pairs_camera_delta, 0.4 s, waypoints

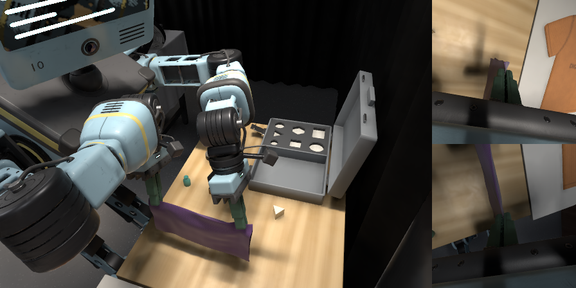R -138 127 689, 10 95 31, -35 33 -88, 2. L 52 163 625, 22 94 27, -36 34 -87, 2. Base. Camera 667, -7 -77 -63

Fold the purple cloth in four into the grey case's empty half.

R: position x=+2 y=+2 z=+6 rotation rx=-0.5 ry=+0.0 rz=+0.0 grip=+3 | L: position x=+2 y=+2 z=+6 rotation rx=-0.3 ry=+0.0 rz=+0.0 grip=-1 | base forward=+0 left=+0 turn_left=+0.0
